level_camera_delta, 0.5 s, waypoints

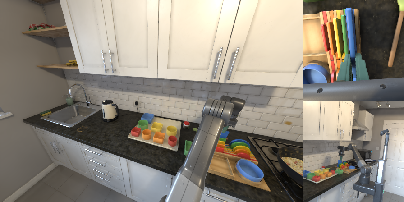R 541 511 606, -11 99 1, 32 2 95, 8. Base. Camera 691, 0 40 91, 100 0 0

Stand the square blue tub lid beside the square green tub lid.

R503512499500500500492
